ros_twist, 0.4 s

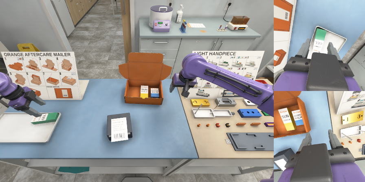R 556 -219 153, 26 -1 -96, -6 -100 0, 60. L 464 503 107, 4 -18 -98, -98 -21 0, 61. Base. Head 0 49. Camera 128 0 630, 66 0 -75, 0 -100 0

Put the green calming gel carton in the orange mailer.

right_twist: {linear: {x: 0.000, y: 0.000, z: 0.000}, angular: {x: 0.00, y: 0.00, z: 0.00}}
right_gripper: {position: 0.060}
left_twist: {linear: {x: -0.007, y: 0.021, z: -0.011}, angular: {x: 0.01, y: 0.00, z: -0.03}}
left_gripper: {position: 0.061}
cmd_vel: {linear: {x: 0.000, y: 0.000}, angular: {z: 0.000}}
head: {pan: 0.00, tilt: 0.00}
